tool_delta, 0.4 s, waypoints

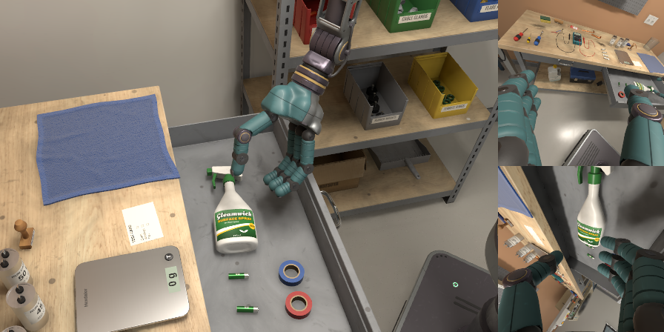R 41 963 833, -46 72 -53, 81 58 8, 84, tips 0 -58 232, 37 56 234, 0 55 235, -37 55 234. L 497 709 119, -87 49 -3, -19 -26 95, 202, tips 0 120 232, 37 -117 234, 0 -117 234, -37 -117 234. Camera 1142, 1 75 66, 100 -2 0

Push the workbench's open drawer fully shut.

R509538411513502529524t500486500i500513500m500513500r500513500 L500500499500500500500
